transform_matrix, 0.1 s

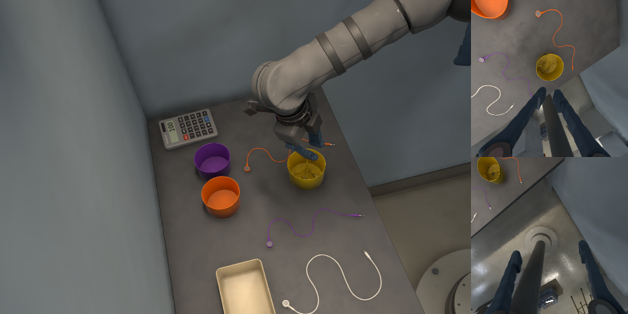R 416 0 296, 0 0 -100, 48 -88 0, 124. L 546 336 164, -10 -28 -96, 19 -95 25, 16. Camera 183 856 1032, 45 -37 -81, -74 -66 -11
right matrix: 0.879 0.477 -0.001 0.416 0.477 -0.879 0.001 0.000 0.000 -0.001 -1.000 0.296; gripper: 0.124
left matrix: 0.976 0.193 -0.103 0.546 0.159 -0.948 -0.276 0.336 -0.151 0.253 -0.956 0.164; gripper: 0.016

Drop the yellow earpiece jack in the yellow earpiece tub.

right matrix: 0.879 0.477 0.000 0.416 0.477 -0.879 0.001 0.000 0.000 -0.001 -1.000 0.296
left matrix: 0.975 0.194 -0.110 0.544 0.157 -0.948 -0.278 0.337 -0.158 0.254 -0.954 0.173
